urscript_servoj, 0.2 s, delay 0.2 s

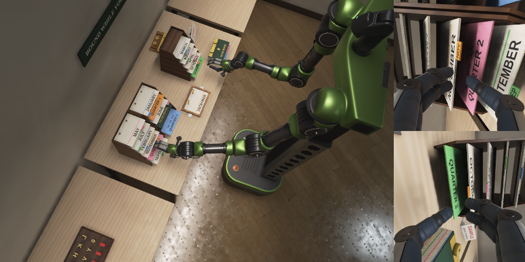R joints 7 -7 89 3 -57 -6, 580 -264 99, 91 -3 -42, 42 -1 91, 18, tips 0 -18 145, 12 17 147, -12 17 147. L joints 20 14 69 11 -60 -25, 691 372 125, 90 -3 -42, -42 1 -91, 18, tips 0 18 145, 12 -17 146, -12 -17 146. Torso joints 816. Base. Camera 434 808 1723, 5 -35 -94, -94 -32 7
servoj([0.1194, -0.1180, 1.5536, 0.0477, -0.9977, -0.1073]) # right
rq_move(219) # right
set_thumb([0.000, -0.018, 0.145]) # right
set_index([0.012, 0.017, 0.147]) # right
set_middle([-0.012, 0.017, 0.147]) # right
servoj([0.3459, 0.2481, 1.2006, 0.1838, -1.0480, -0.4357]) # left
rq_move(219) # left
set_thumb([0.000, 0.018, 0.145]) # left
set_index([0.012, -0.017, 0.146]) # left
set_middle([-0.012, -0.017, 0.146]) # left
set_torso([0.816])
set_base([0.000, 0.000, 0.0000])

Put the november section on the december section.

servoj([0.1190, -0.1178, 1.5533, 0.0466, -0.9975, -0.1067]) # right
rq_move(218) # right
set_thumb([0.000, -0.018, 0.146]) # right
servoj([0.3241, 0.3285, 1.0794, 0.1823, -0.9927, -0.4225]) # left
rq_move(233) # left
set_thumb([0.000, 0.015, 0.145]) # left
set_index([0.012, -0.014, 0.146]) # left
set_middle([-0.012, -0.014, 0.146]) # left
set_base([0.000, 0.000, -0.0001])
